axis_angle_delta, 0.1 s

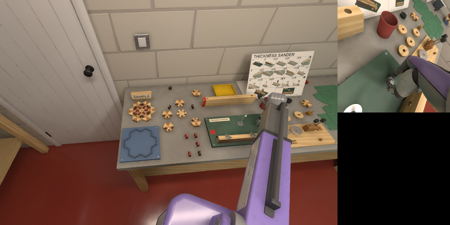R 701 -150 39, -22 28 -93, 52 -78 -36, 0, tips 15 32 122, 16 60 122, 7 33 72, -8 30 65, -17 31 58. Base. Camera 27 195 831, 57 20 -80, 33 -94 0

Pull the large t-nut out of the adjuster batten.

position: 0.0 0.0 0.0; thumb: 0.1 0.7 -0.2; index: 0.1 -0.6 -0.1; middle: 0.0 0.0 0.0; ring: 0.0 0.0 -0.1; little: 0.1 0.0 0.2
base: 0.0 0.0 0.0
